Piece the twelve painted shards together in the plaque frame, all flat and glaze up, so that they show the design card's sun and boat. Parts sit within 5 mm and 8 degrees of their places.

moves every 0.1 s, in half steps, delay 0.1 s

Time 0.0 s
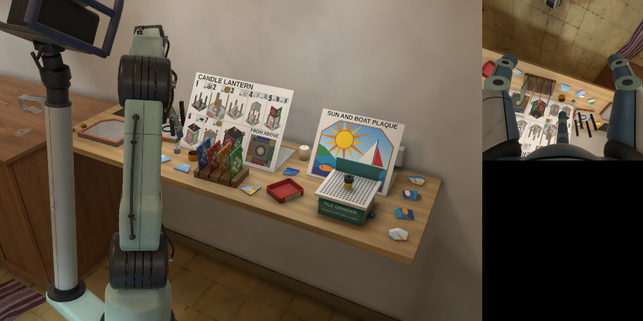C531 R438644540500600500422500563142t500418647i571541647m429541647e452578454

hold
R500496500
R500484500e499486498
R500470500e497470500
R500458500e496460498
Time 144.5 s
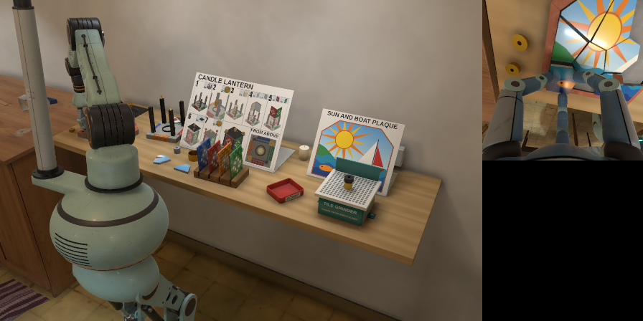C531 R336702665500600500573500432038t500474646i524514647m475514647e373591601

R498506501
R501508502
R503506503
R504504505
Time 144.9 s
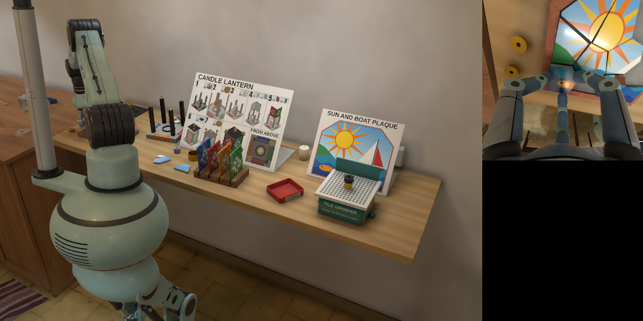C531 R336703665500600500572500431038t500474646i524514647m475514647e373592602

R503504503
R500506500
hold
R499502498
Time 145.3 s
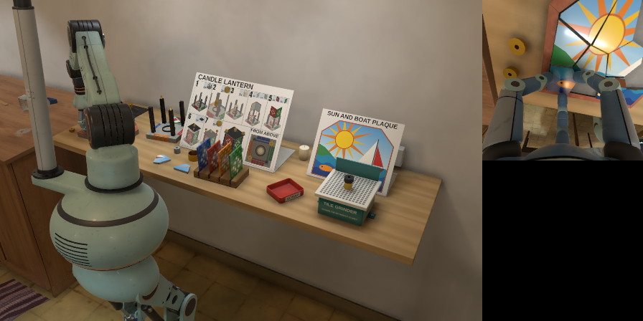C531 R337704666500600500572500431038t500474646i524514647m475514647e373593602

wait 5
Rt500506498i490495496m510495496
Rt500499499i497499498m503499498
Rt500491500i505503499m495503499
Rt500489500i508505500m492505500
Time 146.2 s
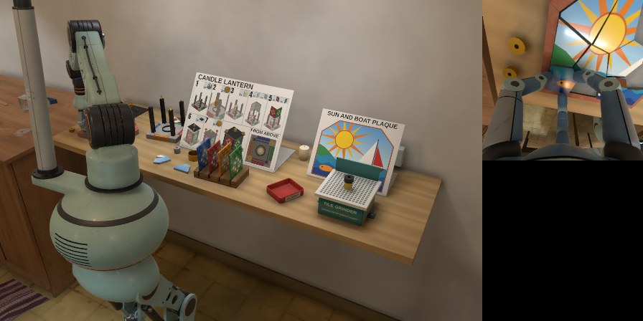C531 R337705666500600500572500431039t500473646i524513647m475514646e373593602

Rt500490501i509505501
hold
hold
Ri501501500
hold
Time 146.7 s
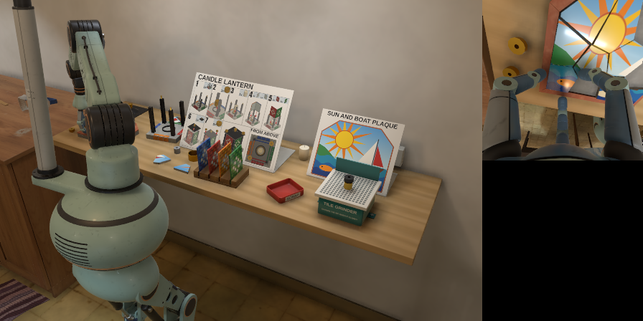C531 R337705666500600500572500431059t500462647i533519647m468519647e373593602

R500498500
R501488502
R503474500
R515454509500494500500
R535436520500484500500
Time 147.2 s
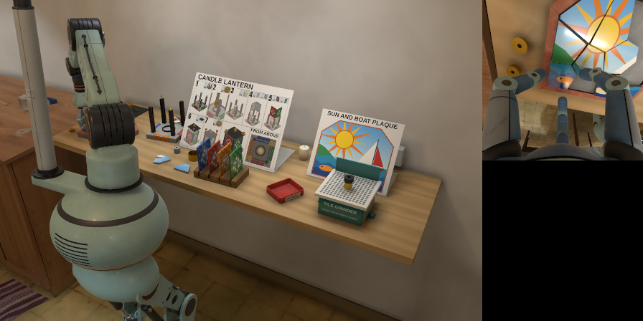C531 R337701666500600500573500431059t500462647i533519647m468519647e373592602

R558432535500468500500
R579442549500448500500
R595458559500436500500
R602472561499432498500
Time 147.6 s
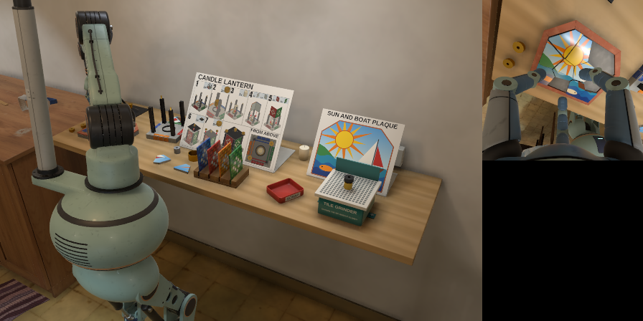C531 R351687675500600500590501456059t500462647i533519647m468519647e381586601

R604482560500430497500
R604490557502430499500
R608494553500430500500
R610498549500430500500
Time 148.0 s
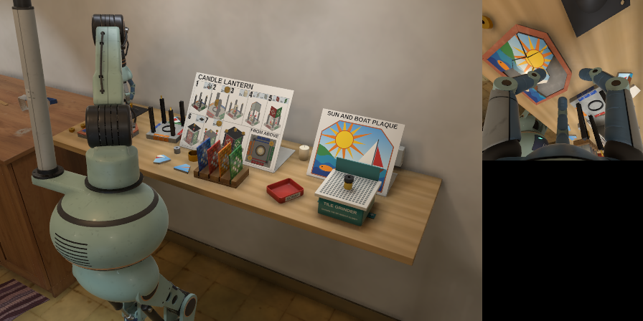C531 R374683687500600500600500507059t500462647i533519647m468519647e391590606

R612500545502430499500
R614502538502430499500
R613510527502438499500
R616524518502450499500
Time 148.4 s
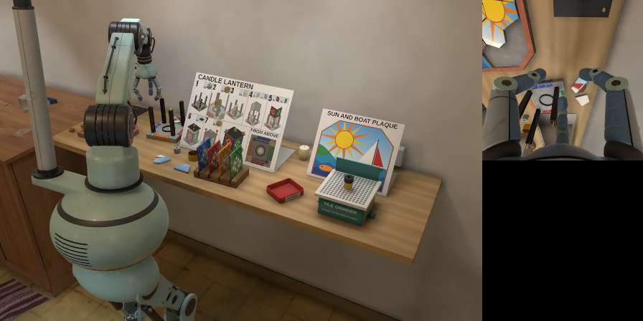C531 R399684696500600500583500556059t500462647i533519647m468519647e403597611

R604544510502470499500
R585566505499488498500
R558574501
R531572500
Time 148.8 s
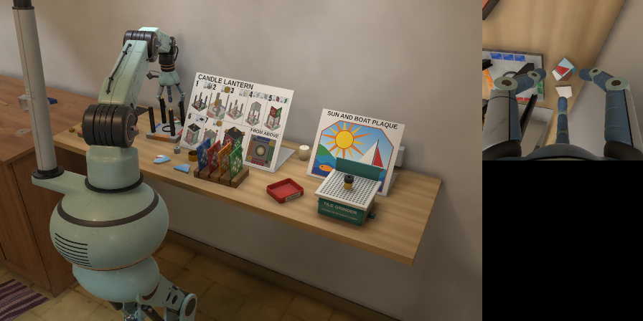C531 R420695697500600499571501571059t500462647i533519647m468519647e414605614

R516560500502500499500
R504546502
R500526500
hold
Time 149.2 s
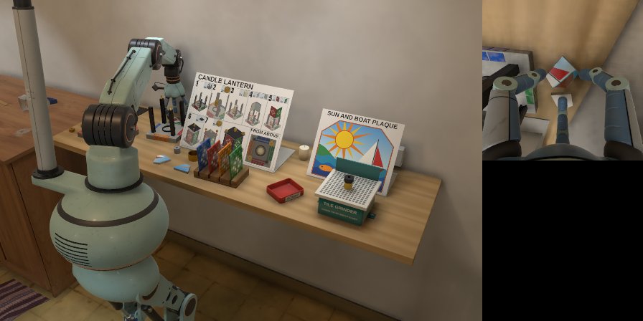C531 R423707697500600500571500571059t500462647i533519647m468519647e416613616

R500502500
hold
hold
hold
hold
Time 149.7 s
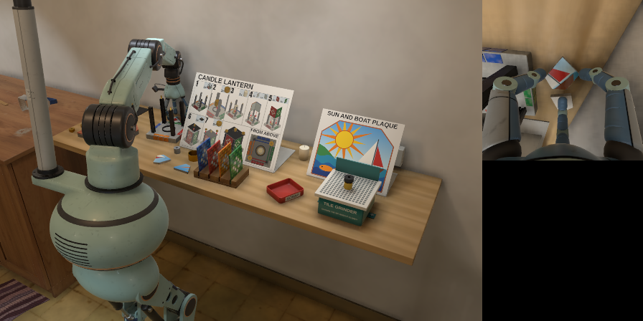C531 R423707697500600500571500571059t500462647i533519647m468519647e416613616

R497510503t500507500i494497500m505497500
R495520507t500513500i489494500m511494500
R495518504500502500500t500513500i489494500
Ri490494500m510494500
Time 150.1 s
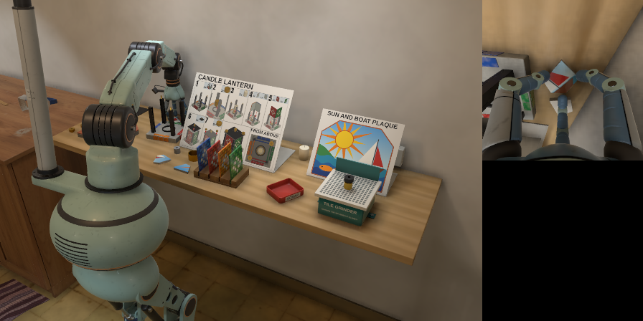C531 R423710698500600500571500570044t500471647i526515647m474515647e416616617

R500502500t500502498i497498498m503498498
Rt500509497i489494496m511494496
R498504501t500509497i488494495m511494495
R500500500i487493495m513493495
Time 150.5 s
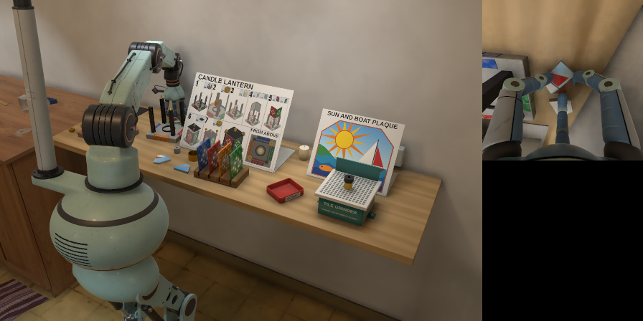C531 R423710698500600500571500570038t500475646i524514647m475514647e415616617

R500498500t500509497
R500494500
R497478503
R491464508
R465462524
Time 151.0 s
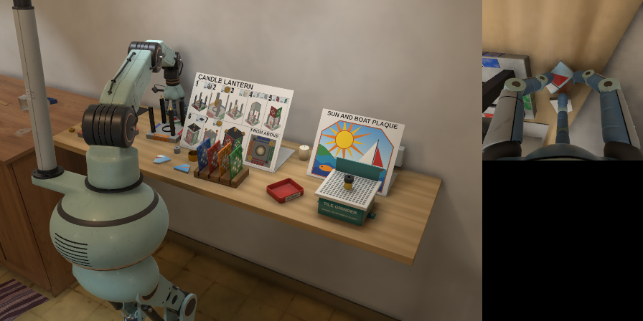C531 R422708698500600500571500570038t500475647i524513647m476514647e415615616

R437468534
R418476526
R408478508500496500500
R416482483500478500500
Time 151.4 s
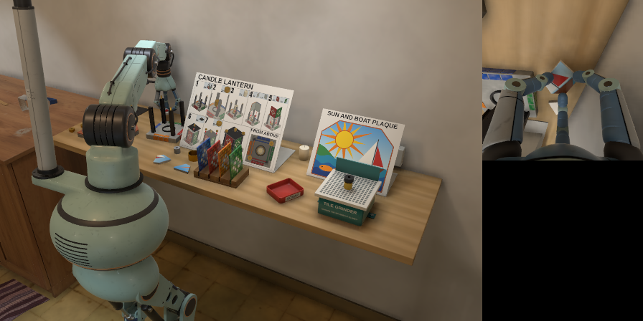C531 R411701704500600500571500570038t500475647i524513647m476514647e409621618

R429486468501456502500
R447490464501432502500
R459492466500412500500
R465494470500404500500
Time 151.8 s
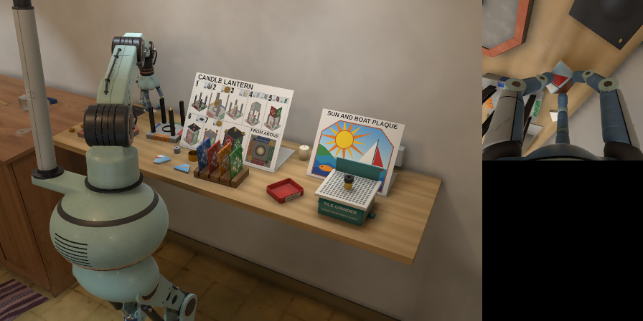C531 R395697699500600501546499589038t500475647i524513647m476514647e401609615

R467494470500402500500
R469494469499402498500
R469496469499404498500
R471496467500402500500
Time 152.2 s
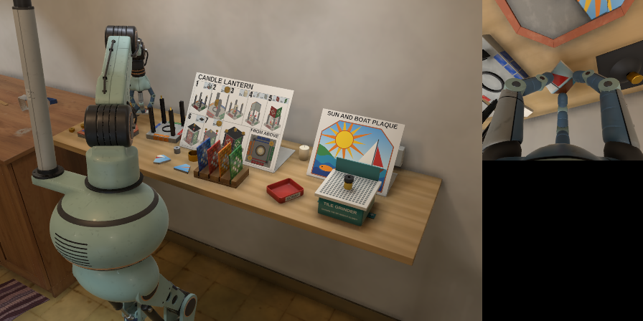C531 R387696692500600501475499597038t500475647i524513647m476514647e398600612

R472496466500402500500
R475496463499402498500
R477496462499402498500
R477496462500404500500
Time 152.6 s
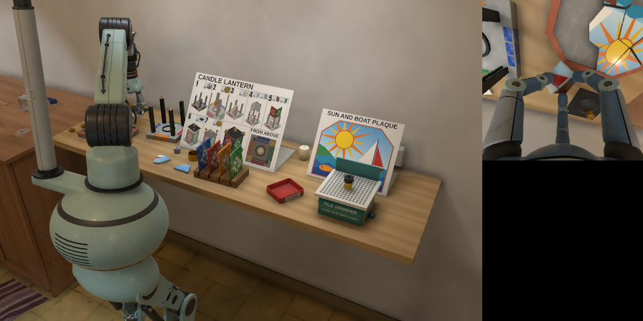C531 R381695685500600501416500554038t500475647i524513647m476514647e396592608

R480496460500402500500
R483498460499402498500
R484500459499402498500
R488500458497402500500
